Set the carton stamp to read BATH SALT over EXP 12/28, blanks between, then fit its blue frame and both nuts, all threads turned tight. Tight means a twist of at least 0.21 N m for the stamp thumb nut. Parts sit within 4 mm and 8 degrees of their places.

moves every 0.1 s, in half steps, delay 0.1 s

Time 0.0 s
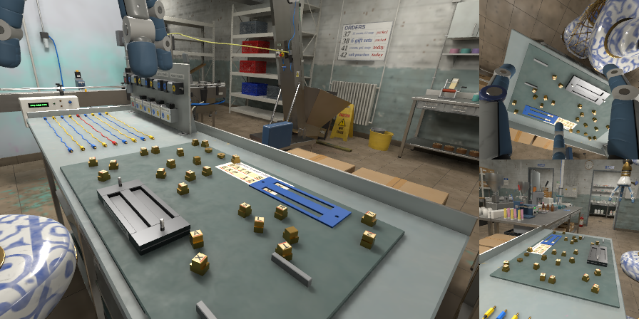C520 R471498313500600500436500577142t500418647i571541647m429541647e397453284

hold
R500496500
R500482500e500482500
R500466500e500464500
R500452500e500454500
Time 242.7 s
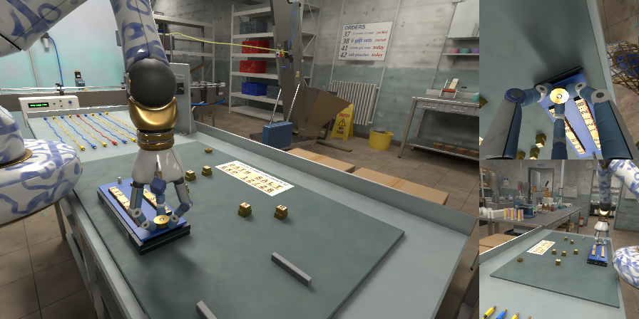C520 R467571356500600500404500529023t500481646i516511646m483511646e426453401

hold
hold
hold
hold
hold
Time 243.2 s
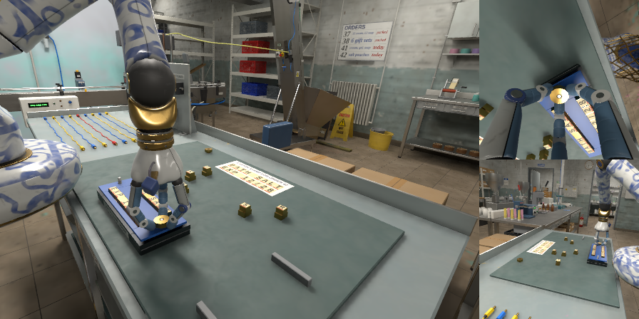C520 R467571356500600500406500533023t500481646i516512646m483510647e427454402

R497496497
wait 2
R497494497500486500500t500509496i490494495m509493495
R497494497500466500500t500503499i497498499m503498499
R497492497500432500500t500499500i501500500m500501500
R497492497501404501500t500499500i502500500m500501500
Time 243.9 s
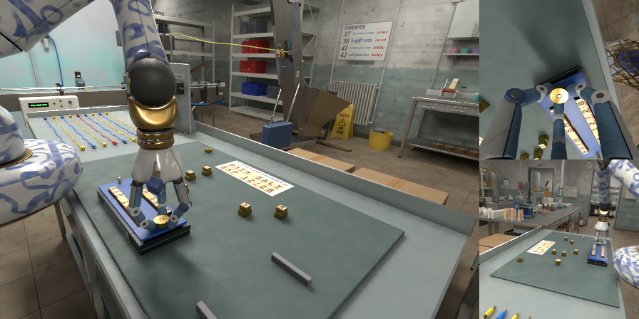C520 R467570356500600500401500517025t500480647i516513647m482510647e426452400

R497496497501386501500t500498500i502500500m499501500
R499500499500380500500t500498499i502500499m498502499e500490477
R497502497500380500500t500497499i503501500m497502499
R497502497500380500500t500498500
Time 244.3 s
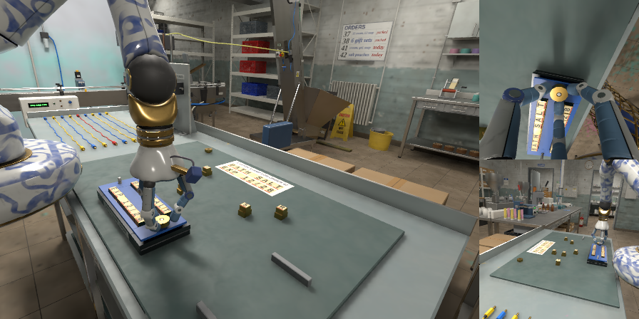C520 R467569356500600500420500440029t500477646i518513646m480512647e424446392

R499500499500380500500i503500500m498501500
R497500500500380500500t500499500
R497502497501380501500t500499500i502499500
R497502497501380501500
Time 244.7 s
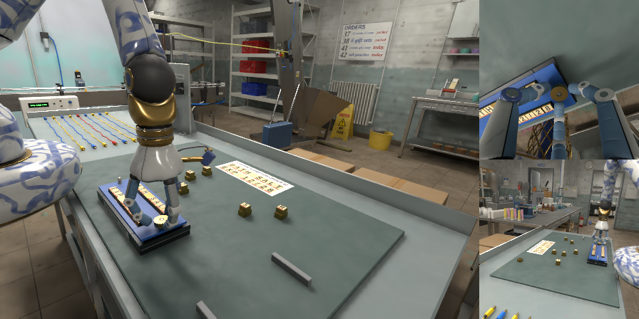C520 R467569356500600500493500400034t500475646i521513646m478513646e422442383

R499502499500378500500
R499502499500380500500
R497502497500380500500
R497502497501380501500
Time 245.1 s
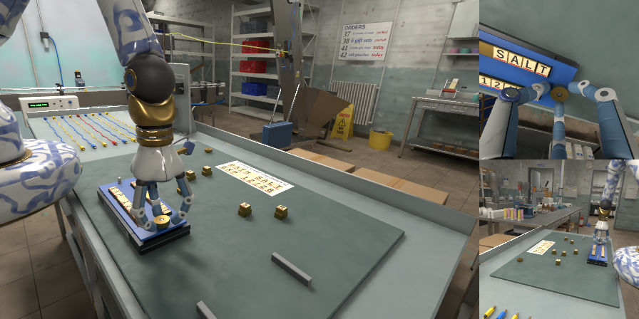C520 R467569356500600500572500431035t500475646i522513646m478513646e421440375

R497502497501380501500
R499500499500380500500
R499502499500380500500
R497502497500380500500
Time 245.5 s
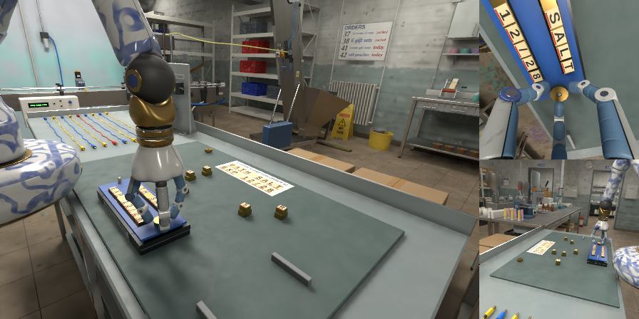C520 R467569356500600500599500511035t500475646i522513646m478513646e419438367

R499502496500380500500
R499500499500380500500
R499502499500380500500
R499502499501380501500
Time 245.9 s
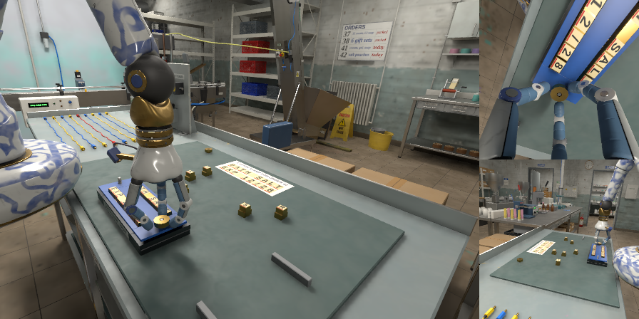C520 R467569356500600500557500582035t500475646i522513646m478513646e418438360

R497502497501380501500
R497502497500380500500e513512484
R496502499500380500500
R497504500500380500500t500502500i498499500m502499500
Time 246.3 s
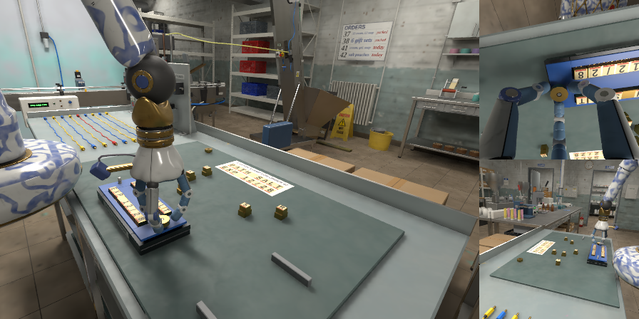C520 R467569355500600500474500596035t500475646i522513646m478513646e417439353

R499506499500382500500t500508500i493496500m507496500
R497506497500390500500t500501500i498499500m501499500
R497504497500418500500t500504498i494496497m506496497
R497502497500452500500t500508496i491494495m509495495
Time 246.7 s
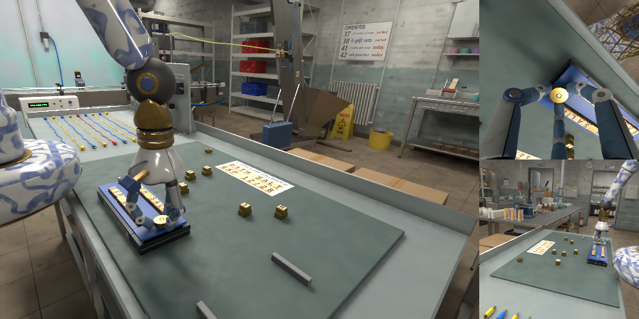C520 R467570356500600500412500547028t500478647i518511647m481511646e417440347

R499500499501490499500t500510496i488493494m513493494
R499500499501526499500t500505498i493496497m508497497
R497500497500566500500
R497500497500596500500
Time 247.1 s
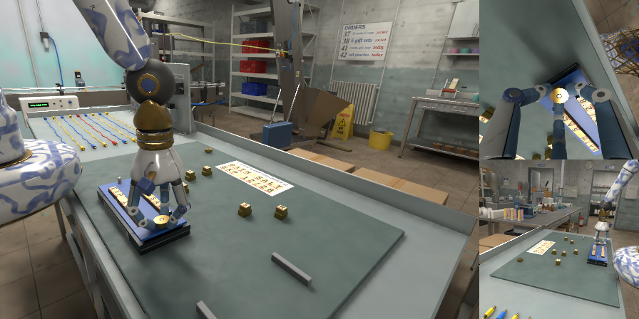C520 R467570356500600500412500548024t500480645i517510645m483510645e417440348

R497500497500612500500t500505498i492496497
R497500497501618499500t500506498i491495496m509496496
R497500497501620499500t500508497i489495495m510495495
R497500497500620500500i489494495m511494495
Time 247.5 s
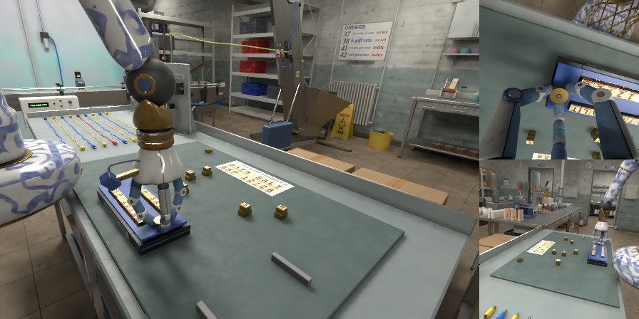C520 R467570356500600500474500597024t500480645i517510645m483510645e418439355

R497500497500622500500
R496500499500622500500
R496500499500620500500
R497500497500620500500
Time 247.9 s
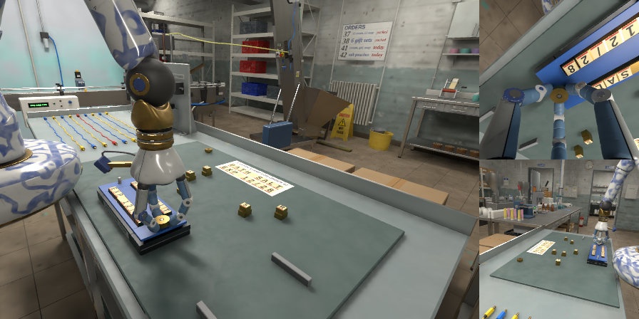C520 R467570355500600500557500582024t500480645i517510645m483510646e419439362

R499500499501620499500
R499500499501620499500
R496500499500620500500
R497500500500620500500i488495494
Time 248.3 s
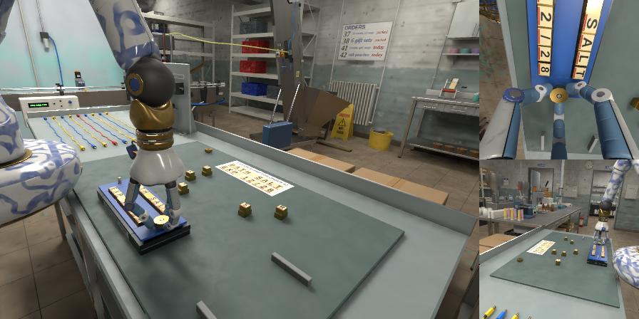C520 R467570355500600500600500509024t500480645i517510646m483510645e421440369

R499500499500620500500
R499500499501620499500
R499500499501620499500
R497500497500620500500
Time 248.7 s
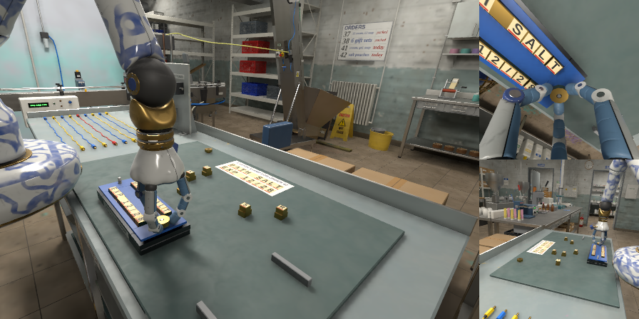C520 R467570356500600500579500438024t500480645i517510645m483510646e422441375

R499500499500620500500
R499500499499618499500
R497498497499620499500e516530566
R497500497500620500500
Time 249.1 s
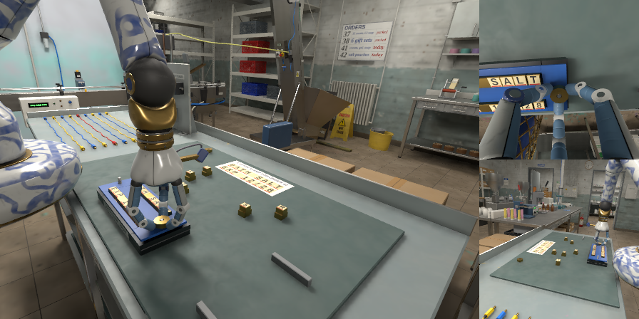C520 R467571356500600500494500400024t500480645i517510645m483510646e424444386

R499500499501622499500
R499498499501620499500
R497498497500620500500
R497500497500620500500
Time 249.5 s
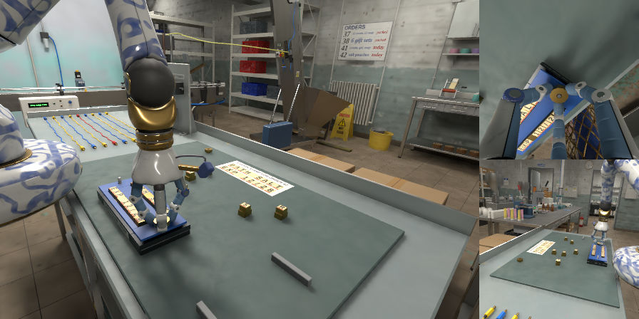C520 R467571356500600501419501441024t500480646i517510645m483510646e425449394

R497500497499616499500
R497498497500610500500
R497498497500584500500
R497500497500554500500t500506498i491496496m509496496
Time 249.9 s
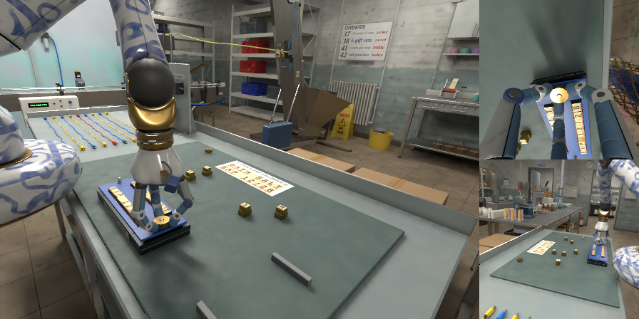C520 R467571356500600500401500517024t500480646i517510645m483510646e427454402

R497498497500526500500t500502499i497499499m503499499
Rt500499500i501500500m499500500
Rt500499500i501501500m499500500
R497500497t500498500i501501500m498500500
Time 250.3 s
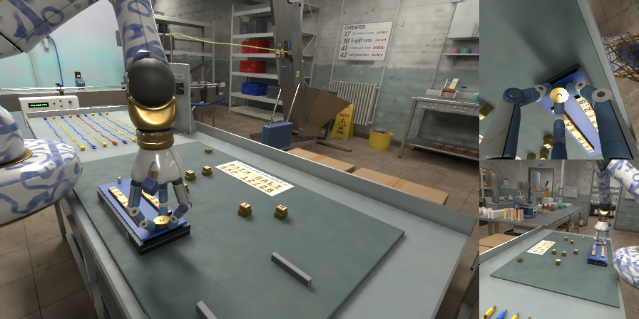C520 R467570356500600500406500533027t500478646i518511646m482510646e427454403

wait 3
Ri501501500m499501500
Rt500499500i502501500m498502500
Rt500498500
Ri502501500
hold
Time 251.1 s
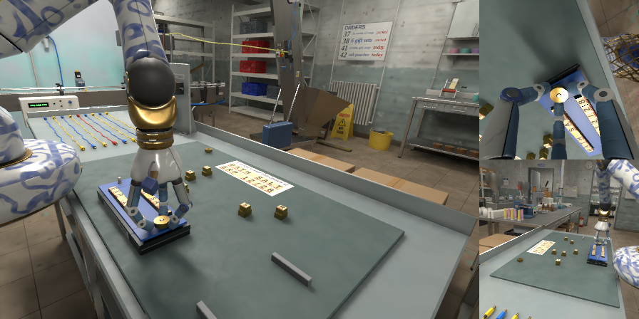C520 R467570356500600500406500533034t500475646i521513646m478512646e427454403

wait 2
R499504499
hold
Rt500500501
hold
Rm499501501
hold
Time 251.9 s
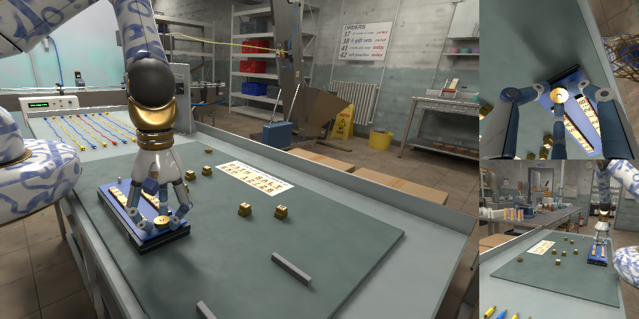C520 R467571356500600500406500533034t500475647i522513646m479512646e427454403

R499494499t500496500i503502501m495503501
R499480499
R499470504500494500500
R499474516500482500500m499500500
R500484537500462500500i501500500
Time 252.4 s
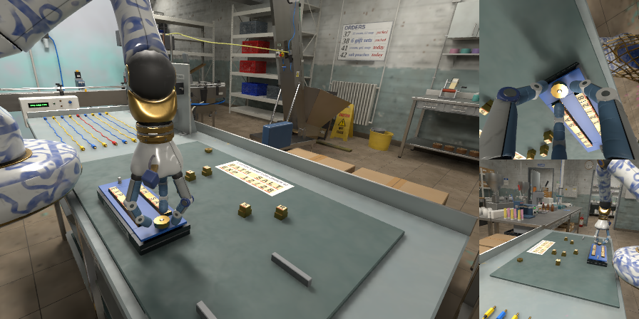C520 R467566357500600500405500530042t500471647i524514647m474515647e423451403

R501494559500440500500
R501498582500420500500e469498534
R501502596500406500500e468500536
R504502602500400500500
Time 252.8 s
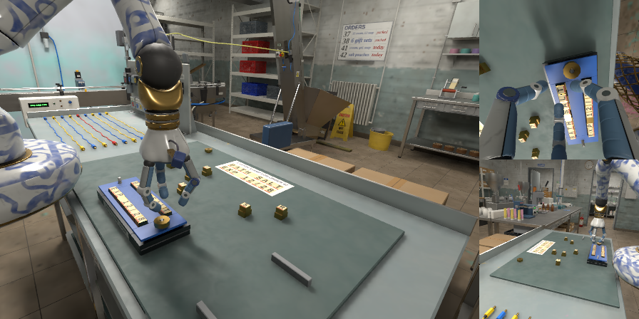C520 R467565371500600500401500484042t500471647i525514647m474515647e415447407

R504500605501398499500
R503500603501398499500
R501500602500400500500
R504500605500400500500
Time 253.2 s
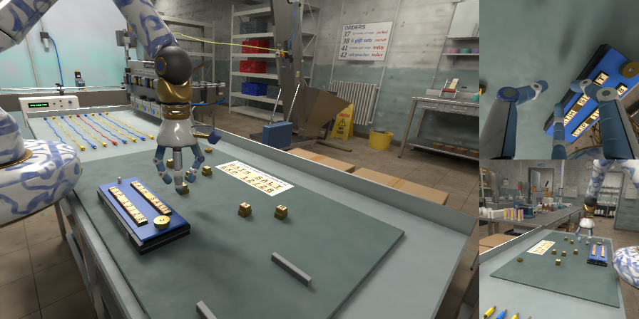C520 R468565393500600500438500421042t500471647i525514647m474515647e409445410

R503502603501400501500
R503502603501400501500
R503500603500398500500
R501500605501398499500
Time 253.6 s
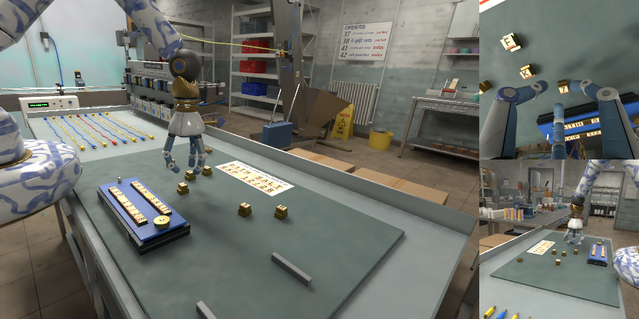C520 R469565415500600499507499400042t500471647i525514647m474515647e406445412

R503500603503400500500
R504500605501398501500
R504500605500398500500
R503502603501398499500
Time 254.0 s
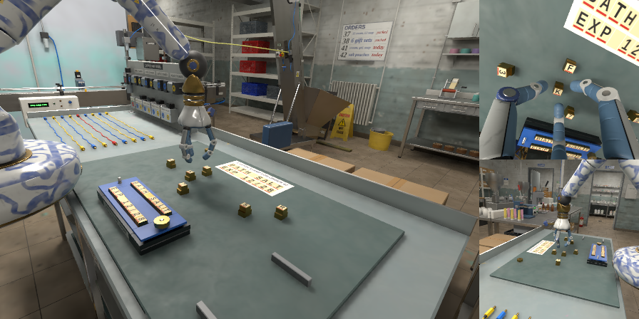C520 R470565437500600499572500431042t500471647i525514647m474515647e408449416

R503500603503400500500
R501502602501400501500
R501506602500400500500e534568542
R501512605501398499500e536580546
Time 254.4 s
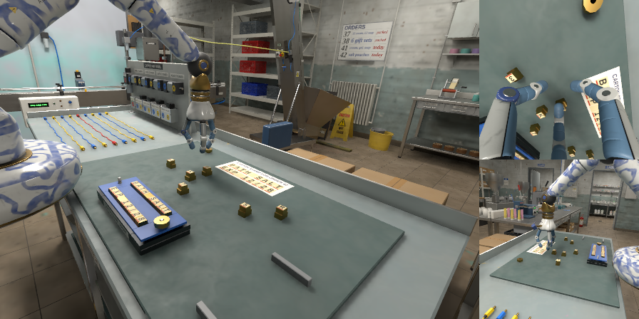C520 R471565459499600499600501497042t500471647i525514647m474515647e411456421

R501520605501398499500
R503526595500404500500
R501526585500414500500
R498524565503432500500
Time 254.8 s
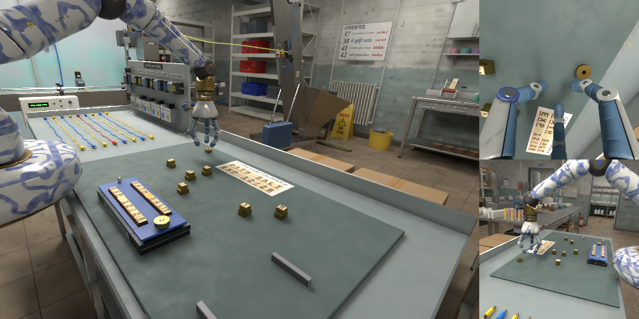C520 R472569480500600499578501563042t500471647i525514647m474515647e417470428

R496516541503454500500
R496508518503476500500
R497504506501490499500
hold
